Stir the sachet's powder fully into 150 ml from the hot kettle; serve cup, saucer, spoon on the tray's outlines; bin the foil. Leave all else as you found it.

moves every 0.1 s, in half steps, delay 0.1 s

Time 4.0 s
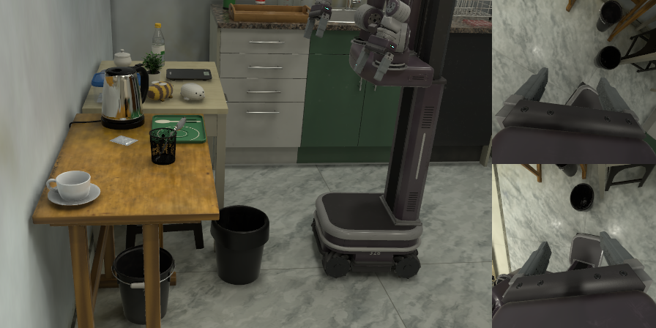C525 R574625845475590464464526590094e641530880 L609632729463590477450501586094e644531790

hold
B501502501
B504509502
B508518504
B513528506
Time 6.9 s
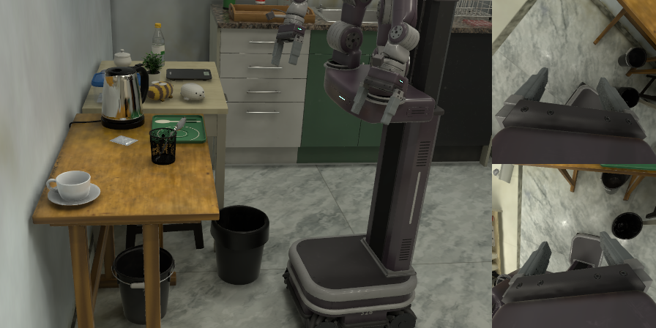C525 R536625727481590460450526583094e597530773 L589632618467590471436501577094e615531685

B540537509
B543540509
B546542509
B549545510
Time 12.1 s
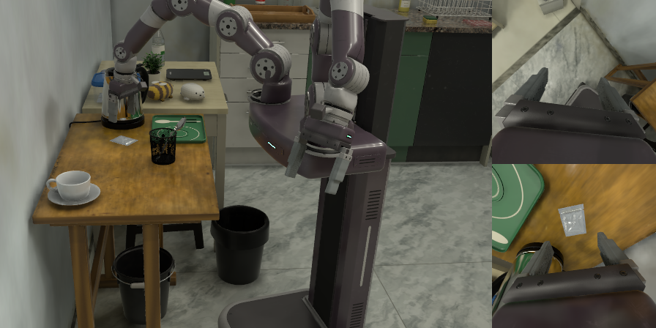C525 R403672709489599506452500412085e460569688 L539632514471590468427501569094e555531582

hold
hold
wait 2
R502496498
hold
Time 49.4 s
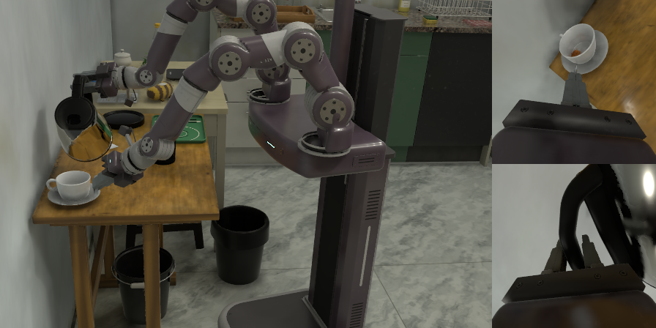C525 R379628658403518513499555417032e475559656 L410674586427562528566553554000e496582572

R505492487508498499500
R506494489506500499500
R504492491506500499500
R503492492504500501500
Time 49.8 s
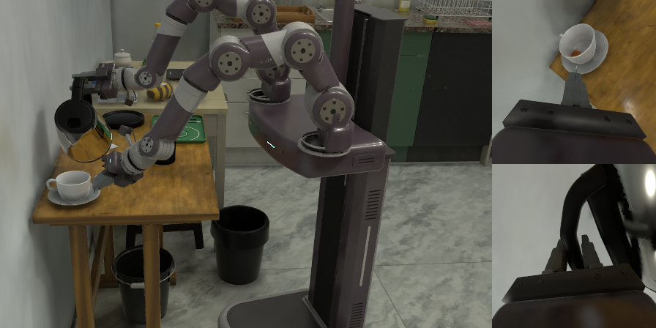C525 R380628655403517514500563422030e475560655 L410674586427562528566553554000e496582572

R505492495500500500500
R505492497498500500500
hold
hold
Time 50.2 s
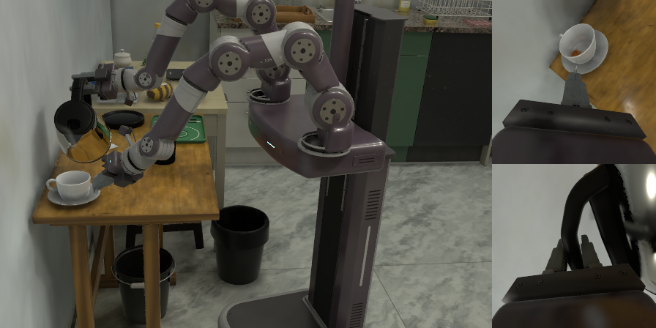C525 R380628654403517515500566425029e474560654 L410674586427562528566553554000e496582572

hold
hold
R506492499
hold
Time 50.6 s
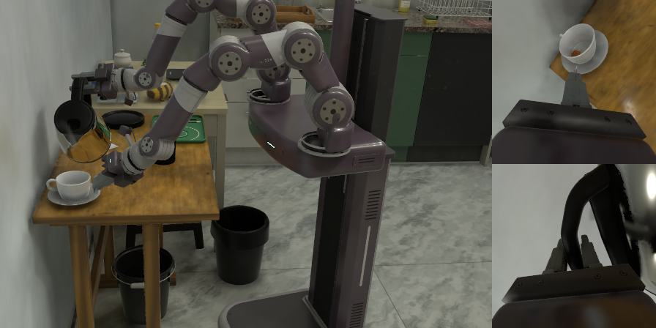C525 R380627654403517515500566425029e475560654 L410674586427562528566553554000e496582572

hold
hold
R503492496500498500500
R503492494502498498500
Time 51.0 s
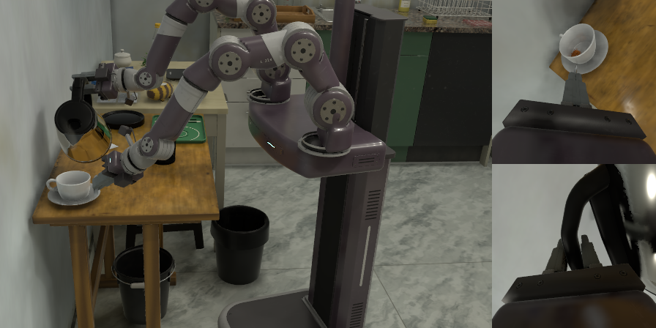C525 R380627654403516515500566425029e475560654 L410674586427562528566553554000e496582572

R505492493504498499500
R506492491506500499500
R506492491508500499500
R504490491510498500500
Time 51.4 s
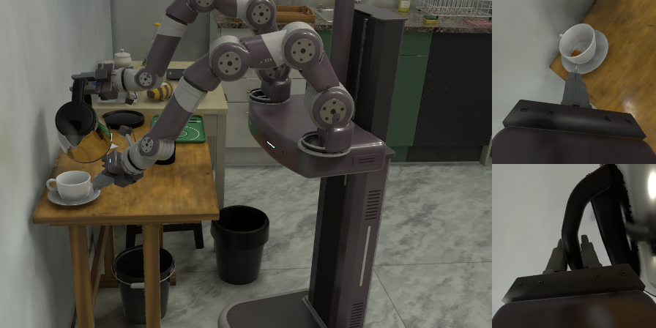C525 R380627653402516515501571429028e475560653 L410674586427562528566553554000e496582572

R504492491510498500500
R504492491508500499500
R504492491506500501500
R504492491504500501500
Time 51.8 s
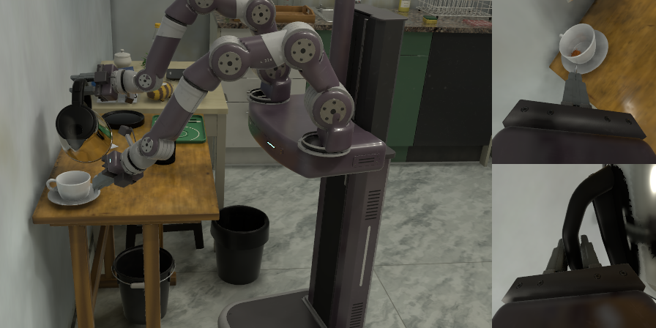C525 R380627651402515516502578438028e474560652 L410674586427562528566553554000e496582572

R505494493502500500500
R505494495502500500500
hold
hold
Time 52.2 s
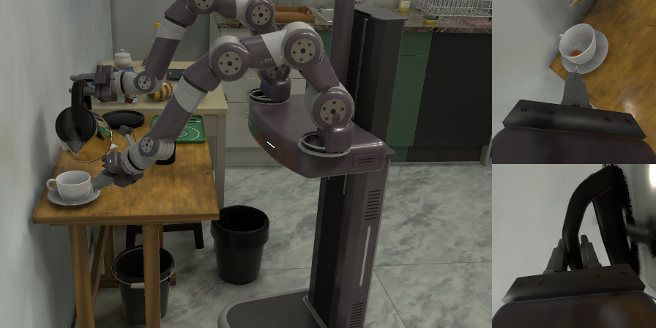C525 R380627650402514517501581441028e474561651 L410674586427562528566553554000e496582572

hold
R504492499498500500500
R504492499
hold
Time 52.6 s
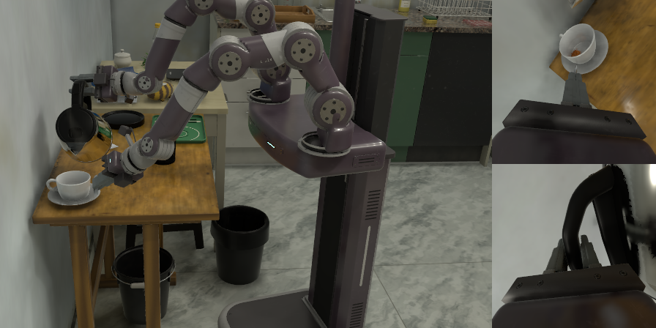C525 R380627650402514517501581441028e474561651 L410674586427562528566553554000e496582572

hold
hold
hold
hold
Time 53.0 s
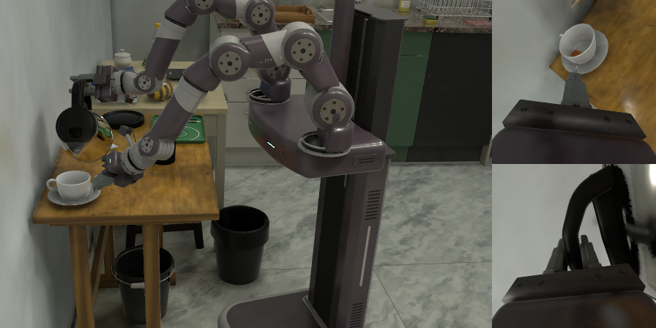C525 R380627650402514517501581441028e474561651 L410674586427562528566553554000e496582572

hold
R505492497500500500500
R505492493504500501500
R504492491504500501500
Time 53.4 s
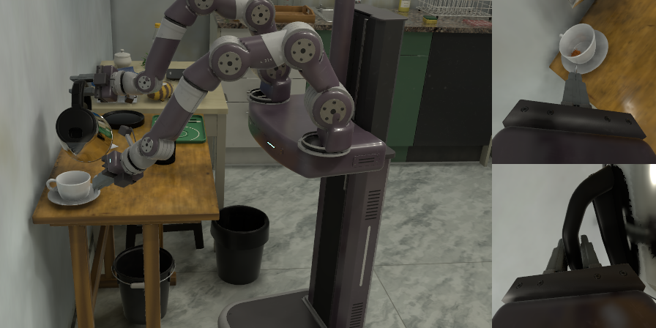C525 R380627650402514517501581442028e474561651 L410674586427562528566553554000e496582572

R504490491502500500500
hold
hold
hold
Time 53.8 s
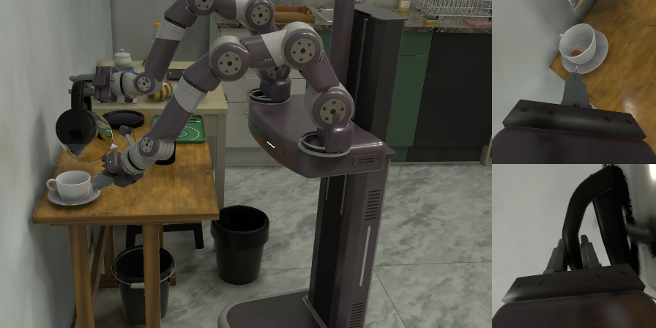C525 R380627649402513517501583445028e474561650 L410674586427562528566553554000e496582572

hold
hold
hold
hold
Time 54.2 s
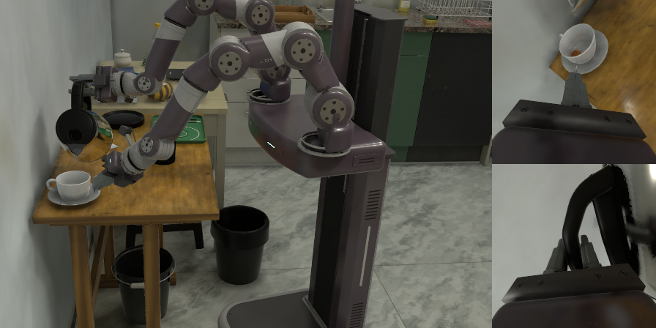C525 R380627649402513517501583445028e474561650 L410674586427562528566553554000e496582572

hold
hold
hold
hold
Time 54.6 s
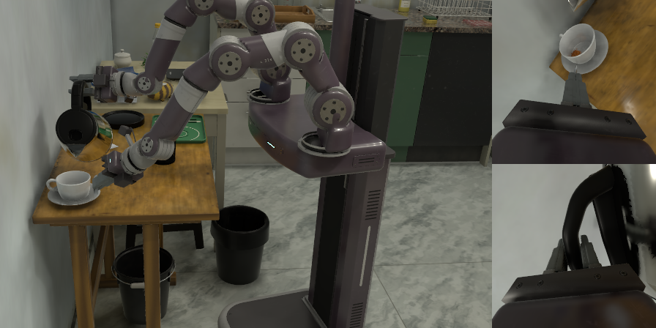C525 R380627649402513517501583445028e474561650 L410674586427562528566553554000e496582572

R505494495502500500500
R503492492504500501500
R504492491502500500500
R504492491502500500500
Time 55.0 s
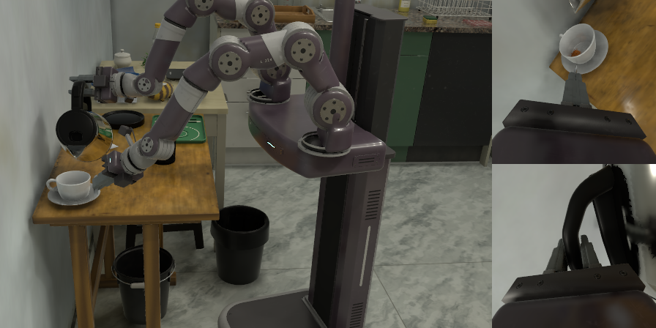C525 R380627648402512518501585447028e474561649 L410674586427562528566553554000e496582572

hold
hold
hold
hold
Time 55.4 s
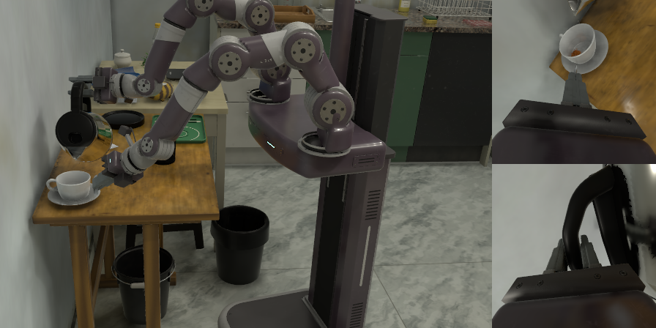C525 R380627647402512518501585448028e474562648 L410674586427562528566553554000e496582572

hold
R504492499
hold
hold
